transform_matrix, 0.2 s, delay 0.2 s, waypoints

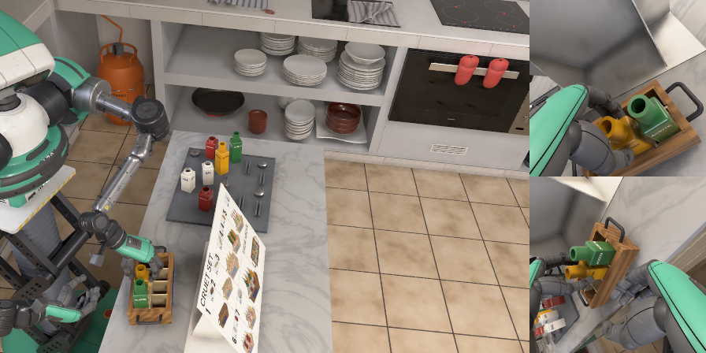R 323 -194 139, -2 100 -7, 68 -4 -74, 30, tips 15 24 125, 21 70 125, 4 69 125, -12 70 122, -28 72 109. L 420 -96 109, 0 -2 -100, -91 -41 0, 37, tips 14 -20 124, 24 -72 126, 6 -72 125, -10 -43 56, -22 -41 51. Base. Camera 917 -818 1232, -19 73 -66, 94 32 9
right matrix: 0.737 0.676 -0.019 0.323 0.063 -0.041 0.997 -0.194 0.673 -0.736 -0.073 0.139; gripper: 0.030; thumb: 0.015 0.024 0.125; index: 0.021 0.070 0.125; middle: 0.004 0.069 0.125; ring: -0.012 0.070 0.122; little: -0.028 0.072 0.109
left matrix: 0.415 -0.910 0.004 0.420 -0.910 -0.415 -0.018 -0.096 0.018 0.003 -1.000 0.109; gripper: 0.037; thumb: 0.014 -0.020 0.124; index: 0.024 -0.072 0.126; middle: 0.006 -0.072 0.125; ring: -0.010 -0.043 0.056; little: -0.022 -0.041 0.051
base: 0.000 0.000 0.000

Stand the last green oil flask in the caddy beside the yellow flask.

right matrix: 0.738 0.675 -0.024 0.322 0.074 -0.045 0.996 -0.194 0.671 -0.737 -0.083 0.139; thumb: 0.015 0.024 0.124; little: -0.028 0.071 0.109
left matrix: 0.415 -0.910 0.005 0.420 -0.910 -0.415 -0.018 -0.096 0.018 0.003 -1.000 0.110; gripper: 0.047; thumb: 0.014 -0.015 0.124; index: 0.024 -0.077 0.126; middle: 0.006 -0.078 0.125; ring: -0.010 -0.041 0.062; little: -0.021 -0.040 0.056
